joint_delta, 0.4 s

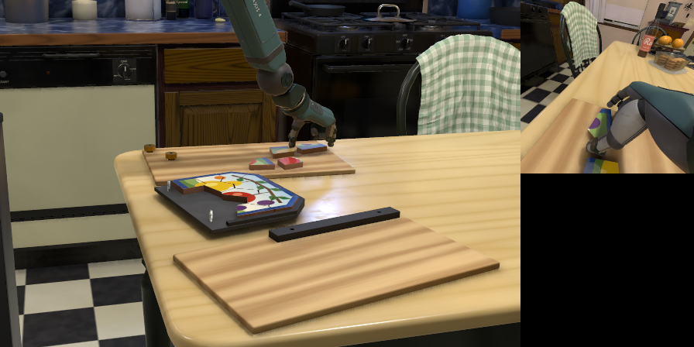R joints -42 104 46 -16 44, 546 488 778, -8 49 -87, 99 15 0, 52, tips 15 1 125, 15 93 126, 6 44 74. Torso joints 877. Base. Camera 409 -1138 1198, 1 96 -29, 100 0 2

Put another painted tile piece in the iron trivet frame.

R501515480504500490t500505500i501494500m500500500 B500500500
